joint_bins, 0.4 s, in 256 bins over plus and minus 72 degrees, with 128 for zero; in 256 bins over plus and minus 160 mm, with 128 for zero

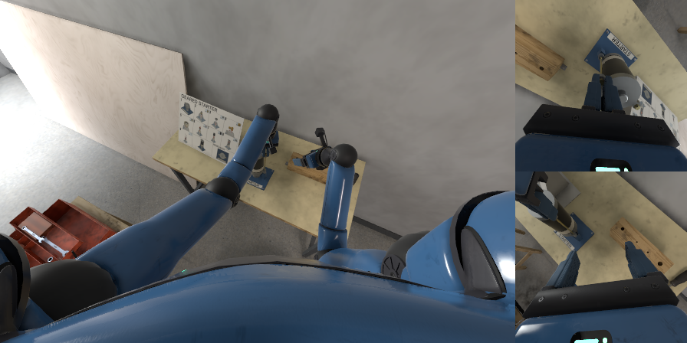R joints 12 2 124 20 -94 151, 525 -234 292, 56 22 -80, 40 -92 2, 80. L joints -30 43 58 0 -101 28, 598 -79 241, 1 0 -100, 3 100 0, 9. Torso joints 832. Base. Camera 99 -5 922, 51 -4 -86, -7 -100 0

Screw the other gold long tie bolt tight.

128 128 128 128 128 128 216 128 128 128 128 128 42 0 128 128 128 128
